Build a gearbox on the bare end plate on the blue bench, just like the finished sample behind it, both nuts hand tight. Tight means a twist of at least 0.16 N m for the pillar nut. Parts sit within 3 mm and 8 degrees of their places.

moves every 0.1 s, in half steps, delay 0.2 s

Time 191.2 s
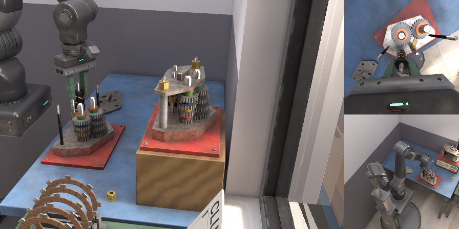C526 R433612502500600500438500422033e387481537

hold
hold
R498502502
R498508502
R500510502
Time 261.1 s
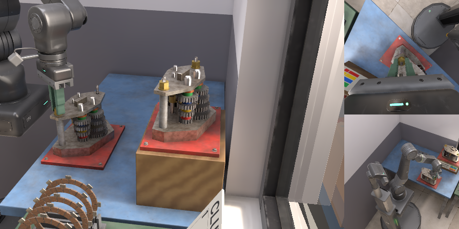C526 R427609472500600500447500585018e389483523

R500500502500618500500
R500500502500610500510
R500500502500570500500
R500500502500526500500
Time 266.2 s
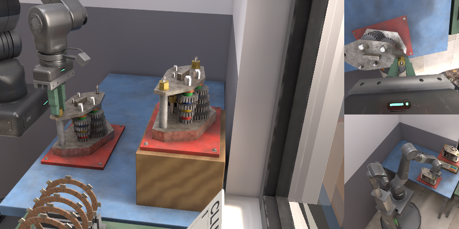C526 R427610472500600500461500408018e390483523

R500500502500618500500
R500500502500618500500
R500500502500618500500
R500500502500618500500
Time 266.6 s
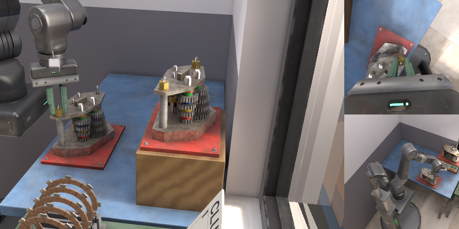C526 R427610472500600500404500471018e390483523

R500500502500618500500
R500500502500618500500
R500500502500618500500
R500500502500618500500
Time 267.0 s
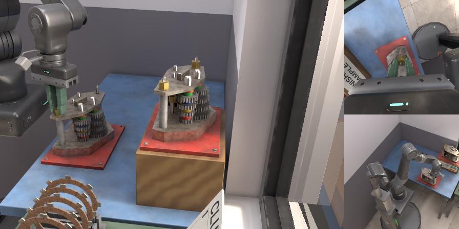C526 R427610472500600500416500555018e390483523

R500500502500618500500
R500500502500618500500
R500500502500618500500
R500500502500610500500
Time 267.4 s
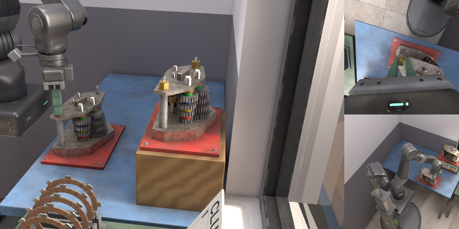C526 R427610472500600500489500599018e390483523

R500500502500568500500
R500500502500526500500
hold
hold
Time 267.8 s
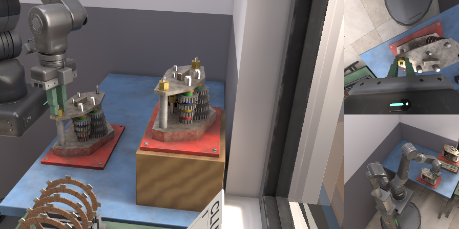C526 R427610472500600500549500587018e390483523

R500500502500498500510
hold
hold
hold
R500500502500492500500
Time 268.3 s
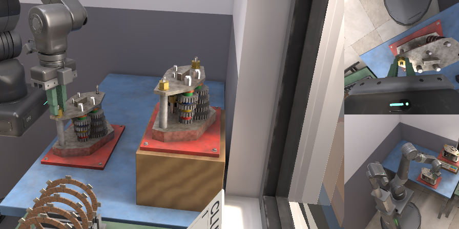C526 R427610472500600500550500587019e390483523

R500498500500452500500
R500498500500408500500
R498498502500388500500
R498500502500384500500
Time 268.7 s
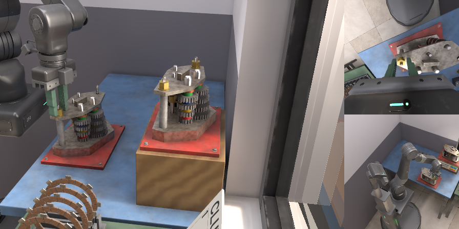C526 R427610472500600500536500593028e390483523

R500500502500382500500
R500500502500382500500
R500498502500382500500
R498498502500382500500
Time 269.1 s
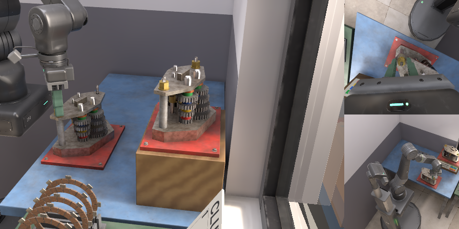C526 R427610472500600500454500589028e390483523

R498498500500382500500
R500500500500382500500
R500500502500382500500
R500500502500382500500
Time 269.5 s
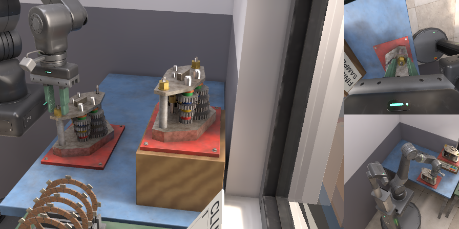C526 R427610472500600500402500522028e390483523

R500498502500382500500
R500498502500382500500
R498498502500382500500
R498500502500384500500
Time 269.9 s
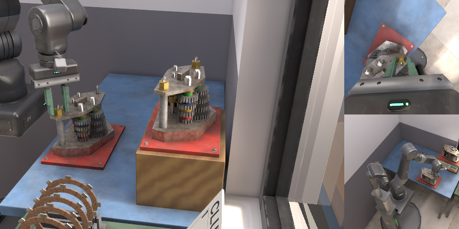C526 R427610472500600500421500439028e390483523

R500500502500384500500
R500500502500382500500
R500498500500382500500
R498498500500382500500
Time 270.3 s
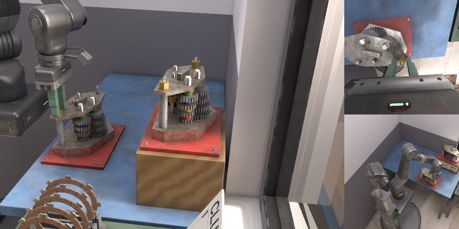C526 R427610472500600500495500400028e390483523

R498498502498382500500
R498500502498382500500
R500500502500382500500
R500500502500390500472
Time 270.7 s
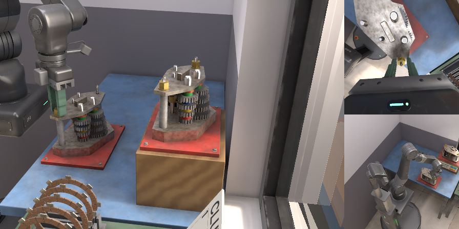C526 R427610472500600500574500432028e390483523

R500498502500432500500
R498498502500474500500
hold
hold
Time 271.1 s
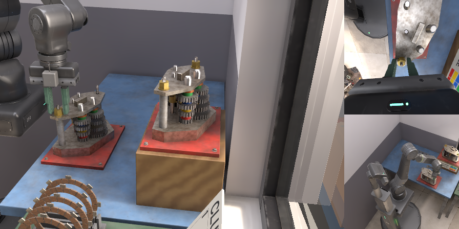C526 R427610472500600500600500498028e390483523

hold
hold
hold
R500498502500508500500
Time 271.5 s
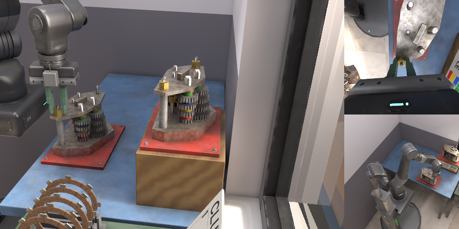C526 R427610472500600500600500501019e390483523

R500498502500548500500
R500498502500590500500
R500500502500610500500
R500500502500612500500
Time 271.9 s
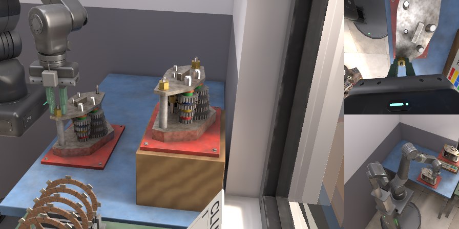C526 R427610472500600500599500486018e390483523

R500500502500614500500
R500500502500614500500
R500500502500614500500
R500500502500614500500
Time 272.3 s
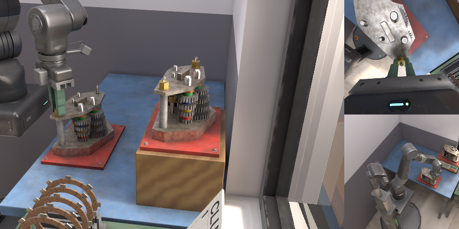C526 R427610472500600500557500418018e390483523

R500500502500614500500
R500500502500614500500
R500500502500614500500
R500500502500614500500
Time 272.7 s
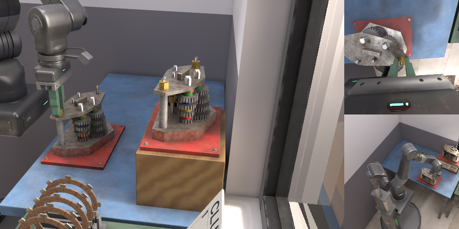C526 R427610472500600500477500403018e390483523

R500500502500614500500
R500500502500614500500
R500500502500614500500
R500500502500614500500
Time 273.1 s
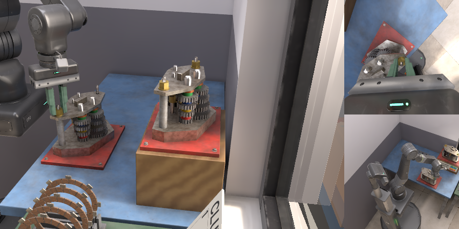C526 R427610472500600500412500453018e390483523

R500500502500614500500
R500500502500614500500
R500500502500614500500
R500500502500614500500
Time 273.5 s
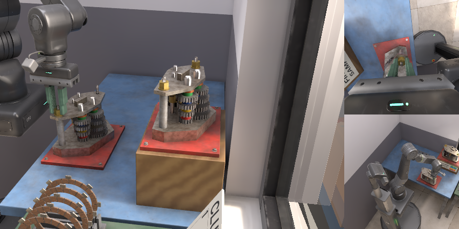C526 R427610472500600500406500535018e390483523

R500500502500614500500
R500500502500606500500
R500500502500568500500
R500500502500528500500
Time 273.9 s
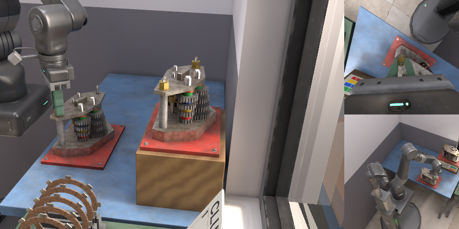C526 R427610472500600500463500593018e390483523

hold
hold
R498498502500500500510
R498498502500500500508
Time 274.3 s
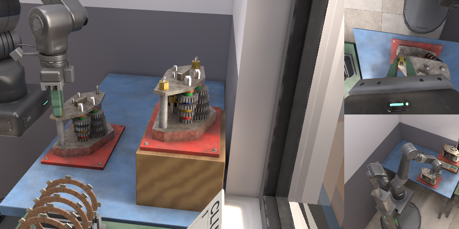C526 R427610472500600500493500600021e390483523

hold
hold
hold
hold
hold
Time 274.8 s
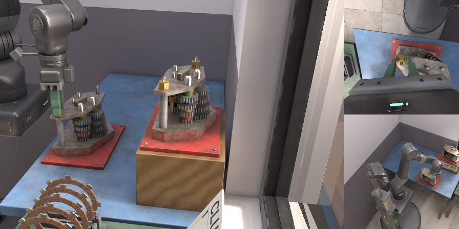C526 R427610472500600500493500600031e390483523

hold
R500486502
R500468502
R502440502
R506420506500494500500
